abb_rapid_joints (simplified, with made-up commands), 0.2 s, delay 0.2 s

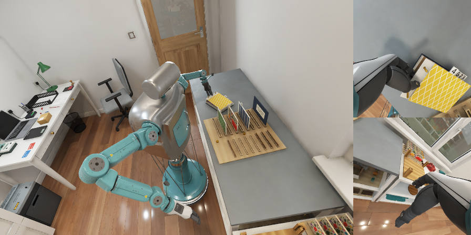R joints 29 120 -63 130 44 -14 61, 323 -467 163, 0 0 -100, 100 0 0, 96, tips 15 -12 123, 21 106 124, 4 106 125. L joints -50 45 57 80 96 -80 80, 172 604 60, 61 -66 -45, 27 -35 89, 9, tips 16 -35 124, 21 -59 126, 2 -58 125. Torso joints 328. Base. Camera 549 -661 1076, -40 61 -68, 91 37 -20
T_ROB_R: MoveAbsJ [29.4,120.5,-62.9,130.2,43.9,-13.9,60.6], v10, fine, tool0;
T_ROB_R: g_MoveTo 96.0;
T_ROB_R: Set_thumb [15.0,-12.0,123.1];
T_ROB_R: Set_index [21.2,105.6,124.3];
T_ROB_R: Set_middle [4.0,106.3,125.3];
T_ROB_L: MoveAbsJ [-50.3,44.9,56.8,79.5,95.6,-79.9,79.6], v10, fine, tool0;
T_ROB_L: g_MoveTo 8.7;
T_ROB_L: Set_thumb [16.4,-34.7,124.4];
T_ROB_L: Set_index [21.4,-58.9,125.8];
T_ROB_L: Set_middle [2.5,-58.0,125.3];
Set_torso [328.4];
Set_base [0.0,0.0,0.0];

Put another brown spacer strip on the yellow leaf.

T_ROB_R: MoveAbsJ [29.2,120.9,-62.6,130.3,44.2,-13.7,60.5], v10, fine, tool0;
T_ROB_L: MoveAbsJ [-50.2,43.9,62.2,75.8,94.6,-85.5,75.5], v150, fine, tool0;
T_ROB_L: g_MoveTo 12.7;
T_ROB_L: Set_thumb [15.6,-33.0,124.4];
T_ROB_L: Set_index [21.4,-61.0,125.8];
T_ROB_L: Set_middle [3.6,-61.0,125.3];
Set_torso [326.6];
Set_base [0.0,-0.1,0.0];
